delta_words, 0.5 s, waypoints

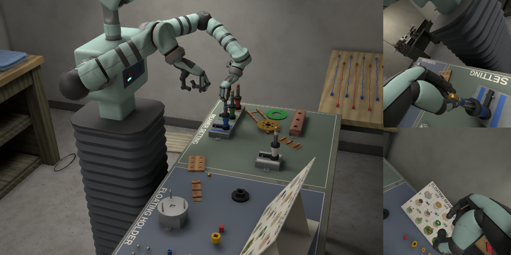R -9 559 1221, 0 100 0, 94 0 -35, 14, tips 14 21 91, 14 58 92, 5 36 62. L 128 871 1817, 0 100 -1, 69 1 73, 6, tips 13 -30 105, 20 -49 106, 5 -48 105. Base. Camera 1952, -2 49 87, 100 3 0

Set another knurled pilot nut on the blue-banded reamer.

R left 1 near 1 open 1t500499500i500500500m500500500 L left 1 near 1 tipaway 1 ccw 16 open 3t500502500i500499500m500499500 B500500500
